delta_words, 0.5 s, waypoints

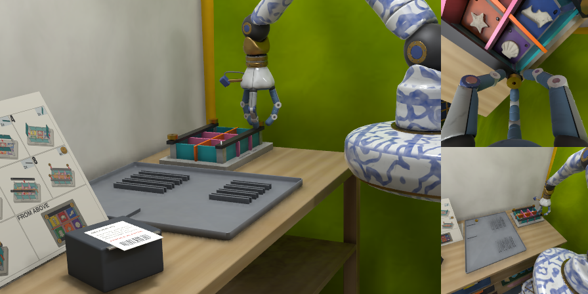R 88 404 1950, 0 100 -1, 33 1 94, 36, tips 0 -26 147, 23 13 146, -22 13 147. Base. Camera 1286, -1 24 97, 100 4 0

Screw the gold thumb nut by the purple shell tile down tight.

R away 1 ccw 61 tipleft 1 close 1t500500499i500500500m500500500 B500500500
